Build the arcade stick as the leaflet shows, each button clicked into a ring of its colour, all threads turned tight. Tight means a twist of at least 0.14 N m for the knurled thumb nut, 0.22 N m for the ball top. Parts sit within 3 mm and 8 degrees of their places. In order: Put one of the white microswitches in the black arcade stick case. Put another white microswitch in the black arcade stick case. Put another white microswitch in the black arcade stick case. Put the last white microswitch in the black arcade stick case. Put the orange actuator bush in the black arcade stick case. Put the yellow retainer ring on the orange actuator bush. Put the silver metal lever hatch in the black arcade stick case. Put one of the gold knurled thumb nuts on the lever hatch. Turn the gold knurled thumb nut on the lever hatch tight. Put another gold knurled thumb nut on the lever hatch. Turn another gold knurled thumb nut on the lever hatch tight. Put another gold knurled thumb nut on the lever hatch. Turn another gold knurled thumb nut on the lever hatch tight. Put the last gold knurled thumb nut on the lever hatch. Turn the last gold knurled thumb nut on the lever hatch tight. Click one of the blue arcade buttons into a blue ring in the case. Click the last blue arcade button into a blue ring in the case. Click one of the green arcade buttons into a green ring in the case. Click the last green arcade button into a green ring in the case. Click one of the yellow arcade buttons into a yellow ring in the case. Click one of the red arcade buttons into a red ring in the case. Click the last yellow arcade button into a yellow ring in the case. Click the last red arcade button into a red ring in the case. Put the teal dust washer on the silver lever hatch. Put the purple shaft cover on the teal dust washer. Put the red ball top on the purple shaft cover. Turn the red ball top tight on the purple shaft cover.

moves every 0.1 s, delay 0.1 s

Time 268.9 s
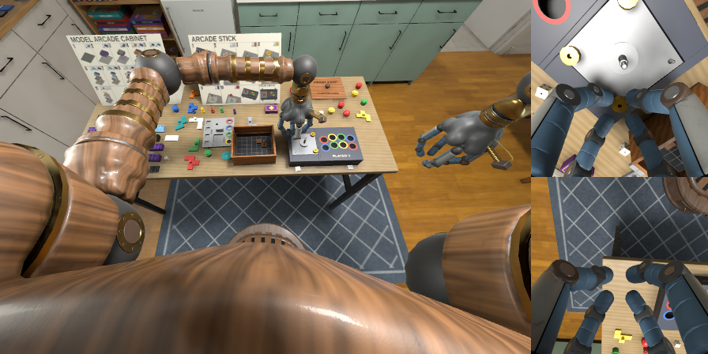C566 R643630328500600500423500563030t500475678i525500679m500525679r476500678e675563232 L534660378503600497518496402031t500525678i524500678m500475679r475500679e429582366

L499510501500485500500t500492496i488500494m500512494r513500494
L499507501t500495500i496500500m500505500r505500500
L499504501500501500500t500492502i493500502m500507502r507500502
L499502502500502500500t500499500i497500499m500501500r502500499
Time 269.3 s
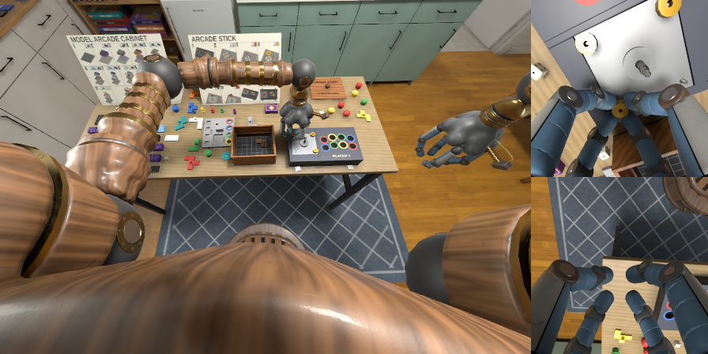C566 R643630328500600500423500563030t500475678i525500679m500525679r476500678e675563232 L534663378503600497539496408019t500520679i520500678m500482677r483500678e429585366

Lt500490493i483500489m501514490r515500490
L499505502t500482485i471500477m501526479r527500478
Lt500484488i475500482m501522484r524500483
Lt500482488i473500481m500523484r526500482
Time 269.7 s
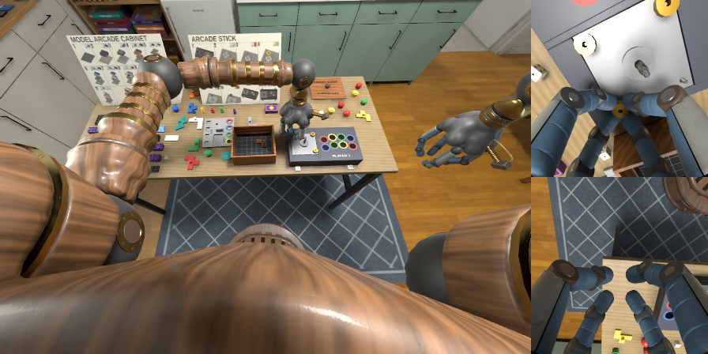C566 R643630328500600500423500563030t500475678i525500679m500525679r476500678e675563232 L534663378503600497538496408014t500519676i518500676m500485675r484500675e429585366

L499501501500504500500i473500481
L499501501500509500500
L499501502500522499500t500485491i476500484m501519487r522500485
L499501502501537499500t500488493i480501488m501515491r518500489e500490502
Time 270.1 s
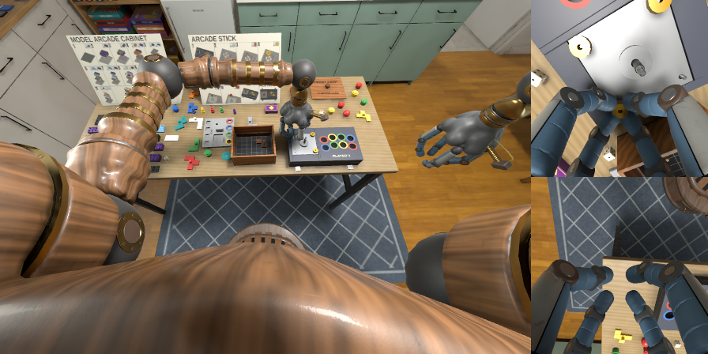C566 R643630328500600500423500563030t500475678i525500679m500525679r476500678e674563232 L534663378503600497528496404014t500519676i518500676m499485674r484501675e429585366

L499501501502546498500t500484490i476501483m501519487r523499485e502486503
L499501501502549498500t500482488i472501480m501522484r525499482
L498502501501549499500e501490502
L498502501501548499500t500483489
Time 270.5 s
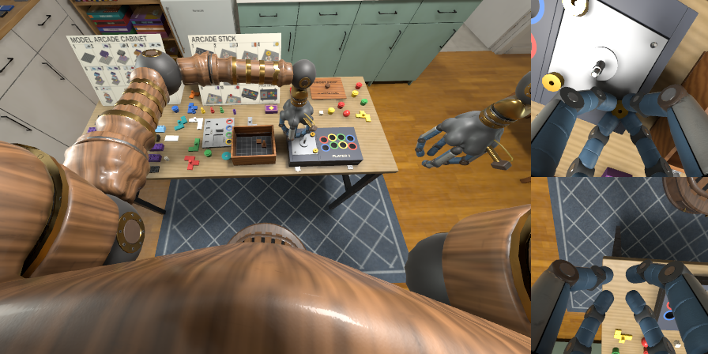C566 R643630328500600500423500563030t500475678i525500679m500525679r476500678e674563232 L534663378503600497452499412014t500518675i518499676m500484675r485500675e429581366

L498501502501549499500i472502480m501523484e501489502
L498501502502549498500e501488502
L498501501502549498500
L498501502502549499500e502489502
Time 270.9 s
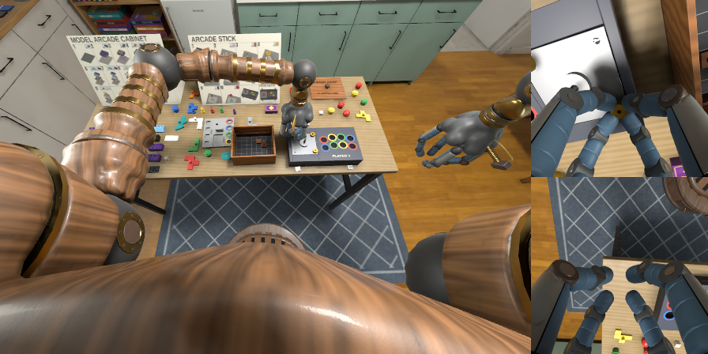C566 R643630328500600500423500563030t500475678i525500679m500525679r476500678e674563232 L534663378503600497406502467014t500517675i518499676m500484675r485500675e430579367

L498502502502548499500
L497501502501543499500t500485491i471504480m501525483e502488502
L497501502501535499500
L497501502501529499500
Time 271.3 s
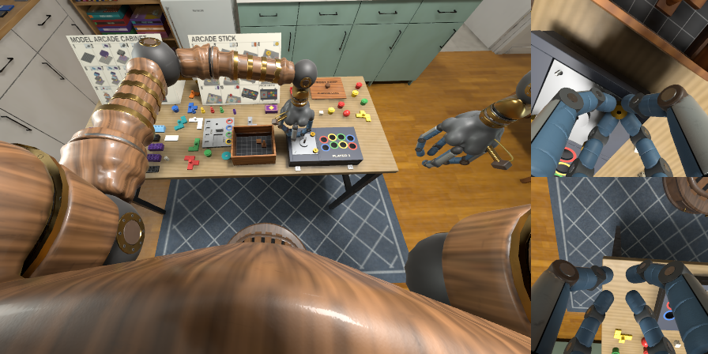C566 R643630328500600500423500563030t500475678i525500679m500525679r476500678e674563232 L534663378502600497405503529014t500517675i518498676m499483675r484499675e431576368

L497501503501527499500
L497501503501527499500e500492501
L497502503501527499500t500486491i472505480m503526482r526501482
L497502503501527499500
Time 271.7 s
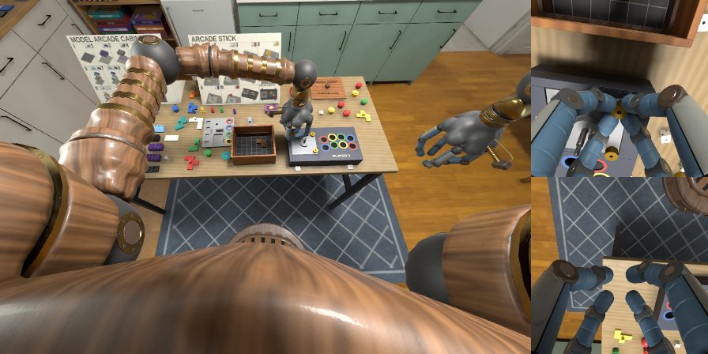C566 R643630328500600500423500563030t500475678i525500679m500525679r476500678e674563232 L534663378503600497421504561014t500517675i517498675m498483675r484500675e431575368

L497502503500527499500t500486492m505525483r526500482e501492501
L497502503502528500500
L497501503502528500500i473507480m506526481r527499481
L497501503501528499500
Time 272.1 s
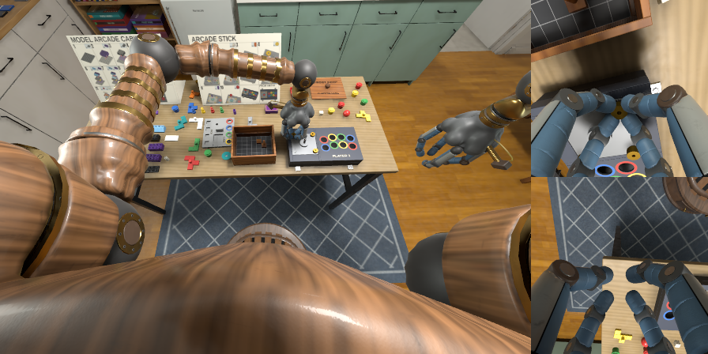C566 R643630328500600500423500563030t500475678i525500679m500525679r476500678e674563232 L534663378503600497457504590014t500517675i517497675m498483675r483500675e431574368

L497502503501527499500e500492501
L497502503501527499500
L497502503501527499500
L497502503501527499500t500487492i473507481r528498481
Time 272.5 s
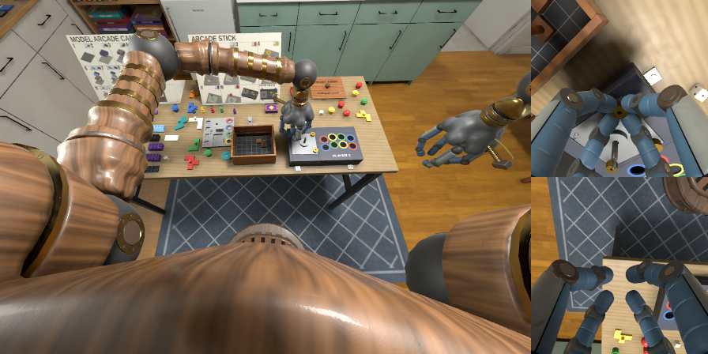C566 R643630328500600500423500563030t500475678i525500679m500525679r476500678e674563232 L534663378503600497491503600014t500517675i517498675m498484675r483500676e431572368

L497501503501528499500e499494500
L498501504501528499500
L498502504501527499500e501492501
L498501503500527499500i474508481m508526482r528496480e500492501
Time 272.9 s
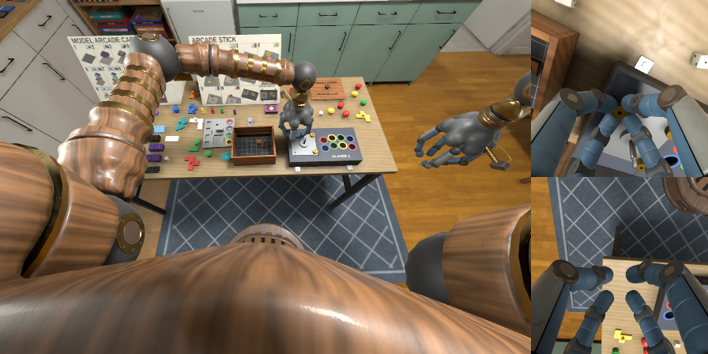C566 R643631328500600500423500563030t500475678i525500679m500525679r476500678e675564232 L534664378503600498536501593014t500517675i516498675m497484675r483501676e431572368

L498501504500528499500
L498502504501528499500
L498501503501527499500e501492501
L498501503501527499500i475510482m510525482r529493480
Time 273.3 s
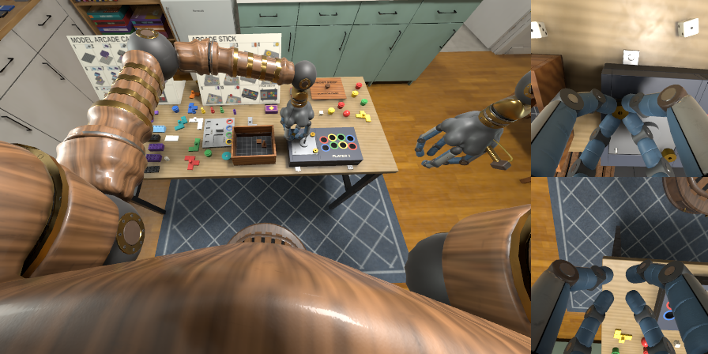C566 R643630328500600500423500563030t500475678i525500679m500525679r476500678e675563232 L534663378503600498567500574014t500518675i515497674m496484675r483503676e431571368

L499502501500497500500
Lt499485491i476513482m513525482r529489478
hold
hold
